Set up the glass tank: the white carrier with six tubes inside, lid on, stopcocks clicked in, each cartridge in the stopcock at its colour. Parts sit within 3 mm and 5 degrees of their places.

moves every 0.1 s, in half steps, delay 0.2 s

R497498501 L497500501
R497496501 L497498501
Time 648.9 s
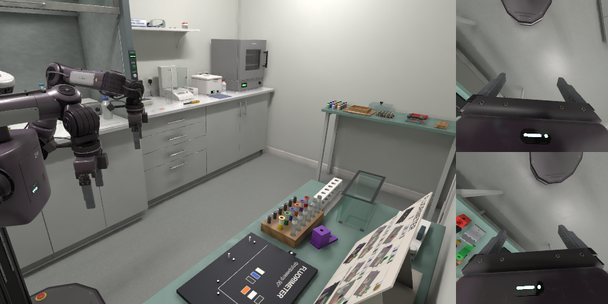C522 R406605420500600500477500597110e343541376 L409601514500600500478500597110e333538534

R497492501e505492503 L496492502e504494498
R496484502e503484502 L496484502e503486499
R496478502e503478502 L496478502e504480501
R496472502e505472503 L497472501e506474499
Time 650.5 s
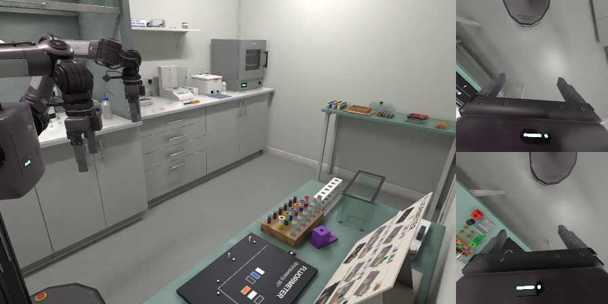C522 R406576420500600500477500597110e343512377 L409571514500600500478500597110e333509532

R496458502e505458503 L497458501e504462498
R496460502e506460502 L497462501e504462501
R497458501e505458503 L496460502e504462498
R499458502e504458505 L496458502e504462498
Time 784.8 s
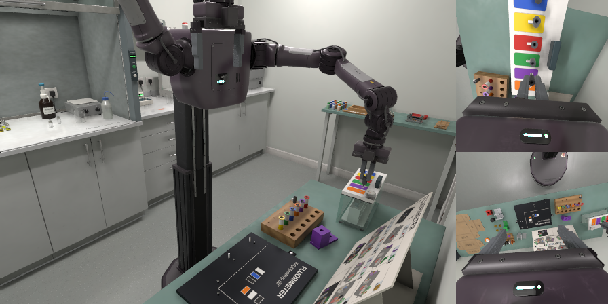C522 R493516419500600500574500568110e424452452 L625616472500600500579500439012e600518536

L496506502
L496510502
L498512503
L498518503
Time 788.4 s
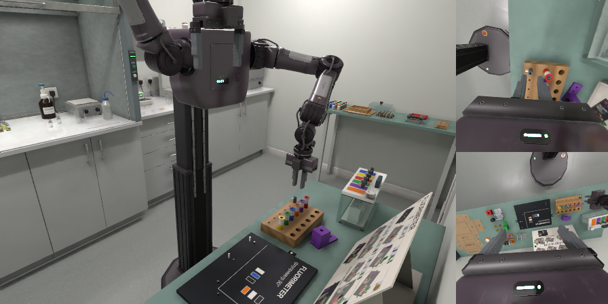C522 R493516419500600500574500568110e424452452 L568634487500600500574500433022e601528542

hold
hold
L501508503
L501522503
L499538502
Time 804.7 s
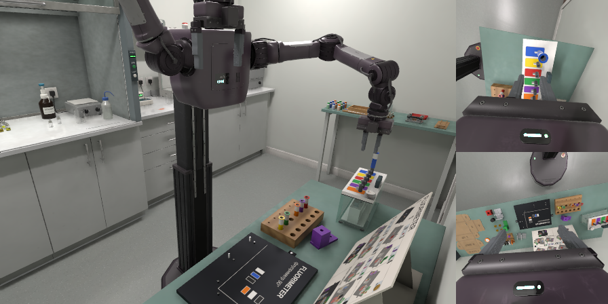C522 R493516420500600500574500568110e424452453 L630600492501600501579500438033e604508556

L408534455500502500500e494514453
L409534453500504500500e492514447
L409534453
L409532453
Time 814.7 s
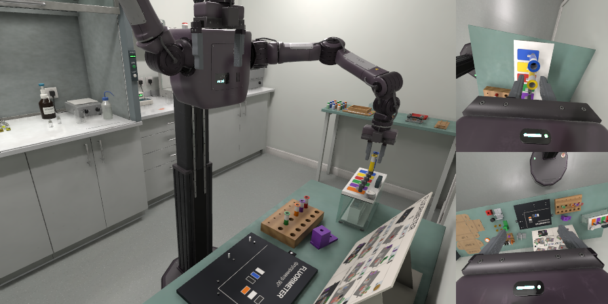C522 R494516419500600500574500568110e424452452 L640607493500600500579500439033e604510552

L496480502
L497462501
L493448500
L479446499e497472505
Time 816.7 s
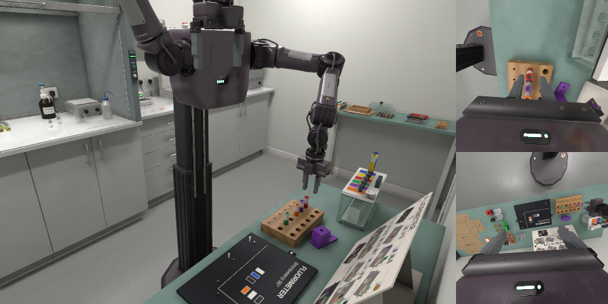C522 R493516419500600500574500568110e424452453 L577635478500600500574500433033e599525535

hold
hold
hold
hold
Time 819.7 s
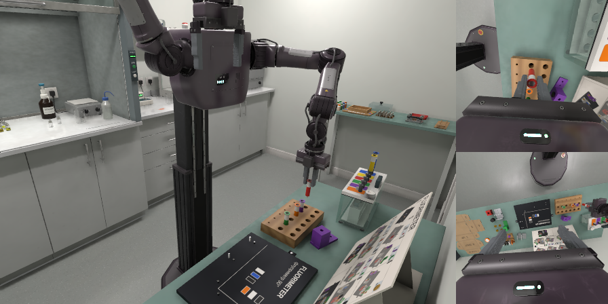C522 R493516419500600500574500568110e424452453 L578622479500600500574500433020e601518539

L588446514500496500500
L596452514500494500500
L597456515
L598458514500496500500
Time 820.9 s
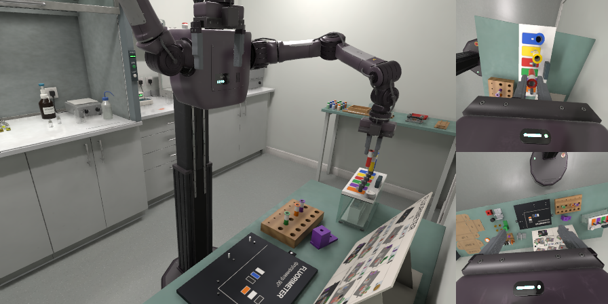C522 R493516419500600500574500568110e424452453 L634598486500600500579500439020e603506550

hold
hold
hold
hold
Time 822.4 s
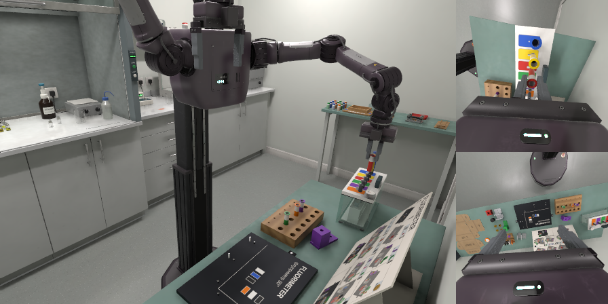C522 R493516419500600500574500568110e424452453 L635604486501600500579500439020e603509548

L498526503
L498532503
L499526504
hold
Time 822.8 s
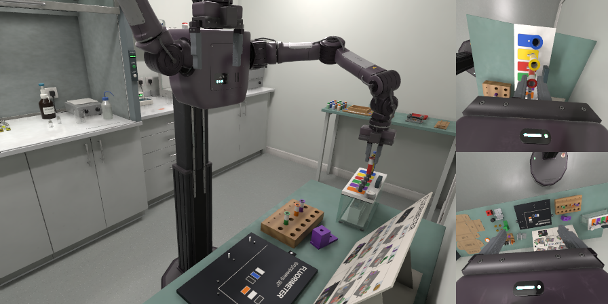C522 R493516420500600500574500568110e424452453 L635606485502600500579499439020e603510548

L498514506
L498506506502500501500
hold
hold
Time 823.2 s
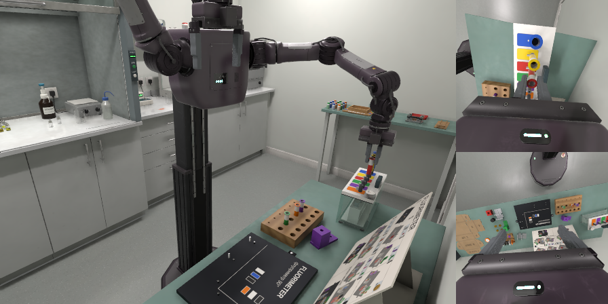C522 R493516419500600500574500568110e425452452 L635606485501600500579499439020e603510548

L497504505
hold
L498504503500500500513
hold
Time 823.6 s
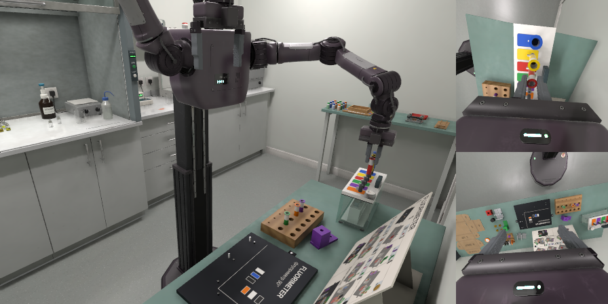C522 R493516419500600500574500568110e424452453 L635606485501600500579499439020e603510548

hold
hold
hold
hold
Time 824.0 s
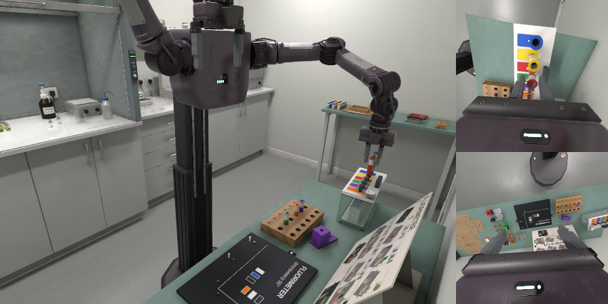C522 R493516419500600500574500568110e424452453 L635607485501600500579499439033e603510548

hold
hold
hold
L498498503
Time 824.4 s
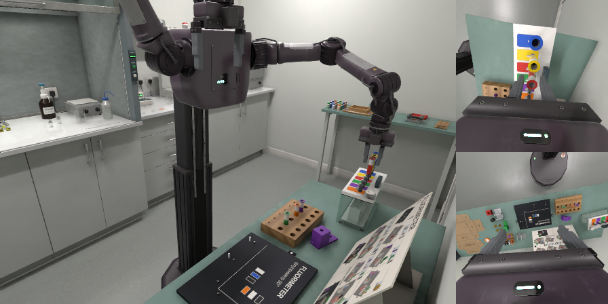C522 R493516419500600500574500568110e424452453 L635607486501600500579499439033e603510548

hold
hold
hold
L496482502
L497464501
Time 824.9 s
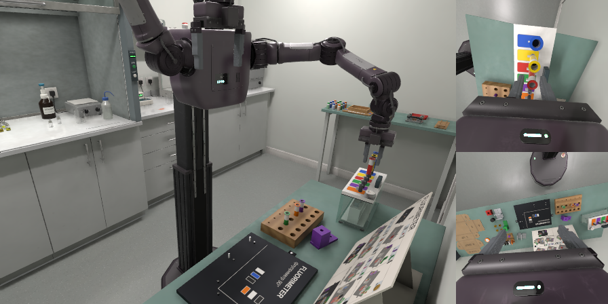C522 R493516419500600500574500568110e424452453 L635607486501600500579499439033e603510549

L492452497
L482450495
L453472484e497482491
L426498474502502501500
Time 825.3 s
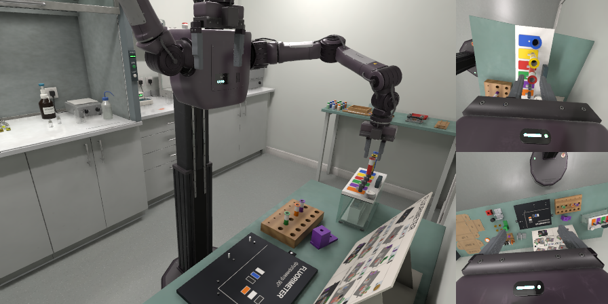C522 R493516419500600500574500568110e424452453 L634599485501600500579499439033e603506550

L410518466502504501500
L405532462
L404538461500502500500
L406542465500504500500
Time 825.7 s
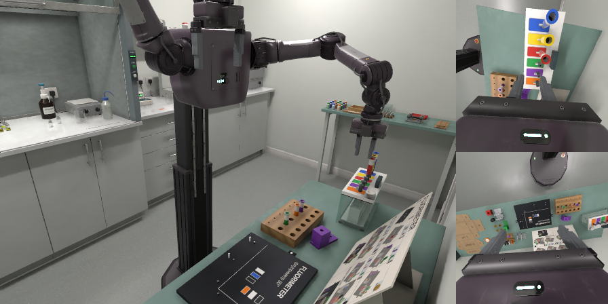C522 R493516420500600500574500568110e424452452 L621599480501600500578500438033e603506548

L408544466e488520452
L408544466499502502500
L408544466
L409546464500504500500
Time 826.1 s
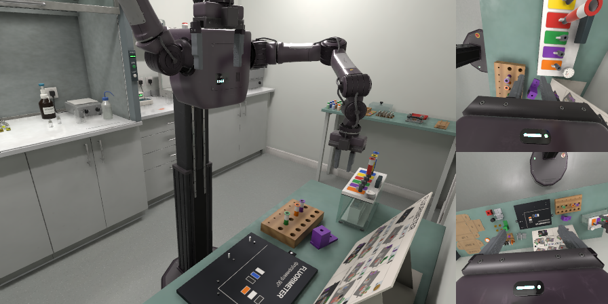C522 R493516419500600500574500568110e424452452 L600608471501600501577500436033e601510539

L409546464
L410546466
L410548466499502502500e461532439
L412548467499504502500
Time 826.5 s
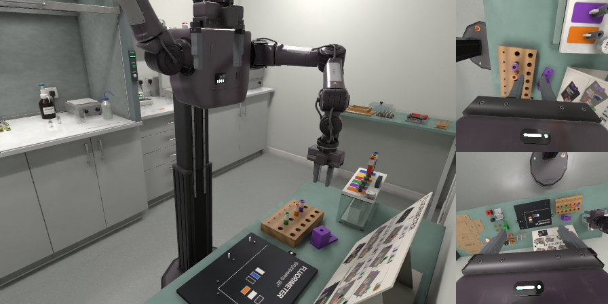C522 R493516419500600500574500568110e424452452 L577620462501600501576500435033e595520524

L415550469
L423548472498502499500
L444540480
L468528491
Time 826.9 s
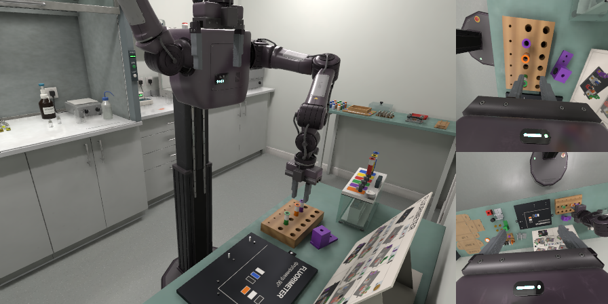C522 R493516419500600500574500568110e424452452 L560630455500600501575500433033e587525514

L487514498
hold
hold
hold
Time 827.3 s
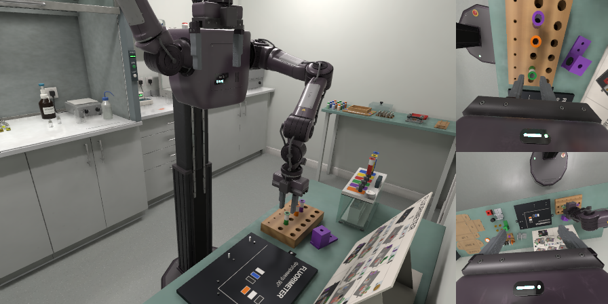C522 R493516419500600500574500568110e424452452 L552637451501600500574500433033e581531509

hold
hold
L502498504
hold
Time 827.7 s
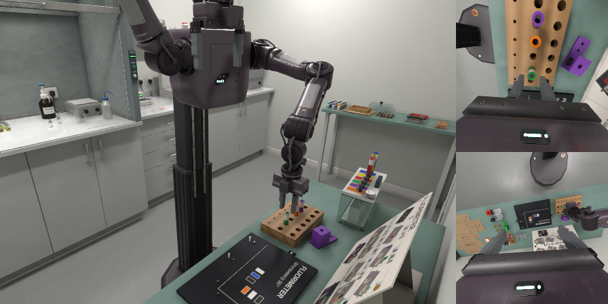C522 R493516419500600500574500568110e424452452 L552637451500600500574500433033e581531509

L502500504
hold
hold
hold
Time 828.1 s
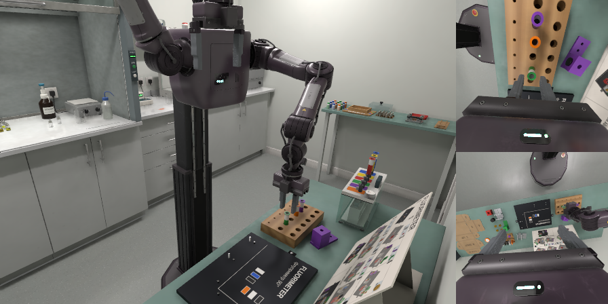C522 R493516419500600500574500568110e424452452 L552637451501600500574500433033e581531509

L499512504
L499526504
L501530503500502500500
L501528503499502502478
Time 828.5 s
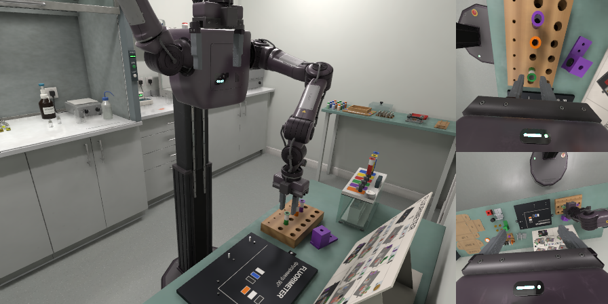C522 R493516419500600500574500568110e424452452 L552639452500600500574500433033e581531509

L501520503
L501508503
hold
hold
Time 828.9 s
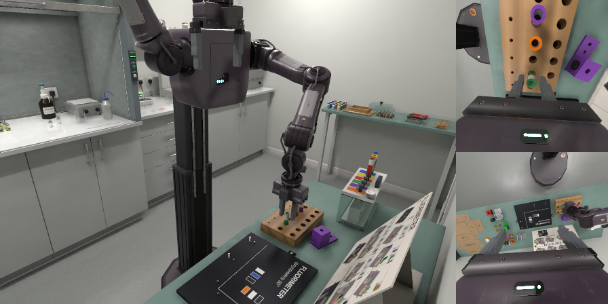C522 R493516419500600500574500568110e424452452 L552644451500600500574500432027e579535509

hold
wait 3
L501482503
L501462503e508474498
L501434503
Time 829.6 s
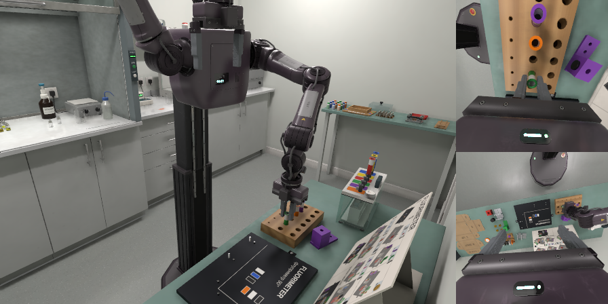C522 R493516419500600500574500568110e424452452 L552644452500600500574500432020e580535509

L499414504
L502416504
L512430508
L538442515500498500500
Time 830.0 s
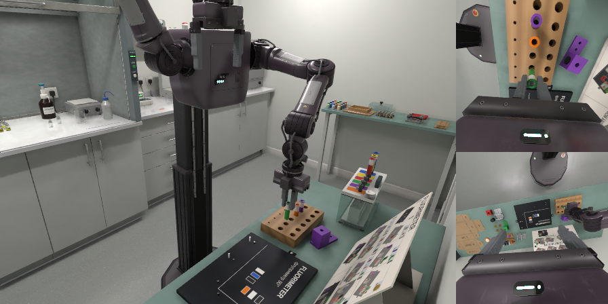C522 R493516419500600500574500568110e424452453 L552629451500600500574500432020e584525511

L566448526
L585454534502498501500e539464547
L594460535500496500500e536466552
L596464536500496500500e533470552
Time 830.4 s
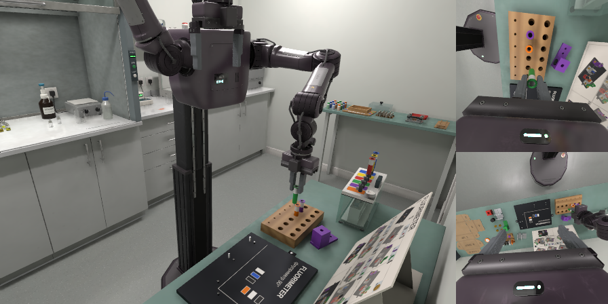C522 R493516419500600500574500568110e424452453 L563616455500600500574500433020e592517519

L596466536
L594468535501498498500
L596470536501496498500
L596472536500496500500
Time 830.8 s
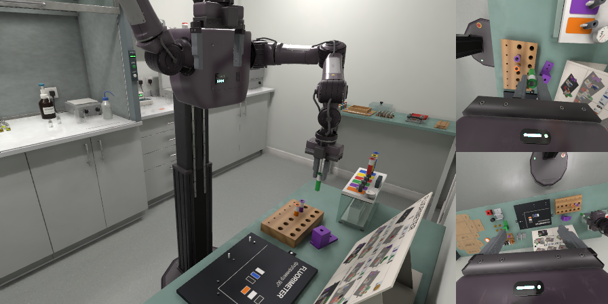C522 R493516419500600500574500568110e424452452 L584608463500600500576500435020e598511532

L596472536500496500500
L598472537
L597474534500498500500
L594478535500496500500e501484513
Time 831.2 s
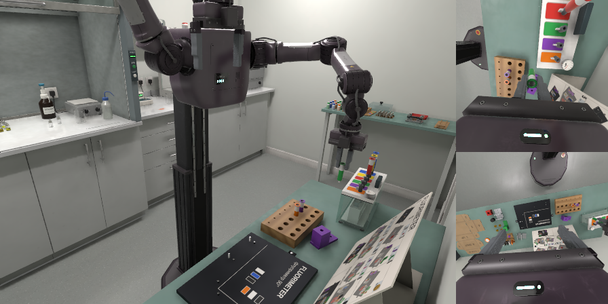C522 R493516419500600500574500568110e424452452 L606602470500600500578501437020e602508541

L588482533
L564490523499498497500
L538500515
L516504508
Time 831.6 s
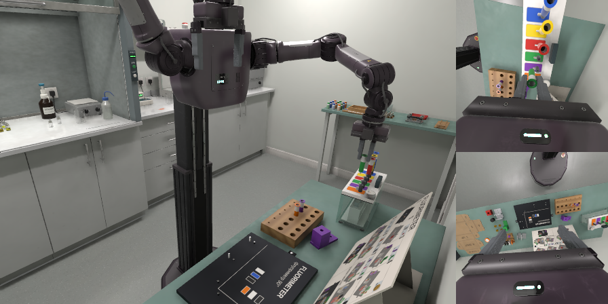C522 R493516419500600500574500568110e424452453 L626598477499600500579501439020e602506544

hold
hold
hold
hold
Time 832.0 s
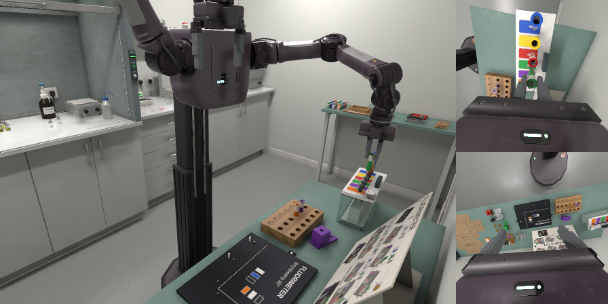C522 R493516419500600500574500568110e424452453 L630599478500600500579500439020e602507544

hold
L496498502
hold
L496498502
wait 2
L499514502
L499528502
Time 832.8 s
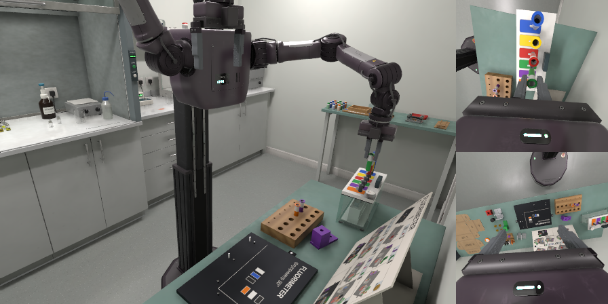C522 R493516419500600500574500568110e424452453 L629599478500600500579500439020e602507544

L499528502
L499518502
L497516501
L496520502
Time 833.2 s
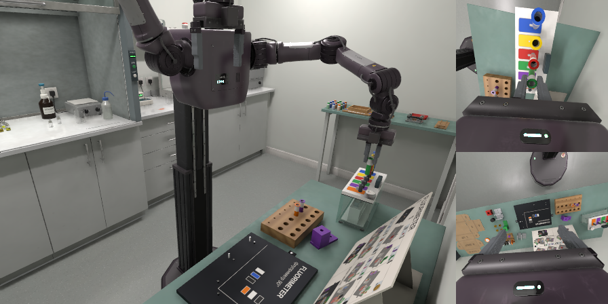C522 R493516419500600500574500568110e424452453 L630604478500600500579500439020e602509543

L496524502
L498524503
L498526503
L499524504
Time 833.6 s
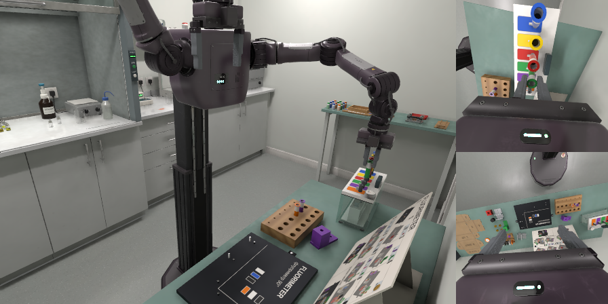C522 R493516420500600500574500568110e424452452 L629606478501600500579499439020e602511542

L499516504
L499508504
L498506506
hold
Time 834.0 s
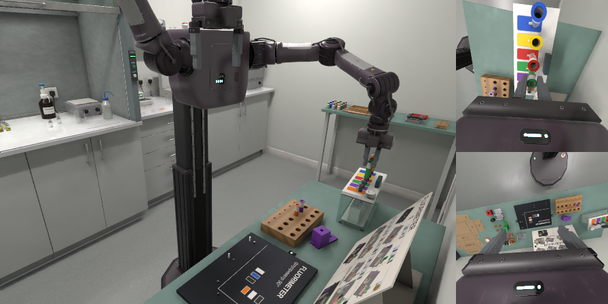C522 R493516419500600500574500568110e425452452 L630606478501600500579499439020e602511542

hold
L497506505500500500513
hold
L498504503
